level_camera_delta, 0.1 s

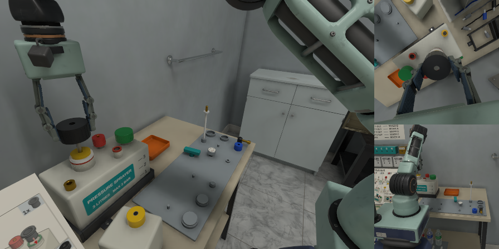R -260 212 369, -1 100 0, -76 0 -65, 62. Base. Camera 1232, 2 47 88, 100 -3 0

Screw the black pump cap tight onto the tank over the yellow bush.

R500504500500500500490 B500500500
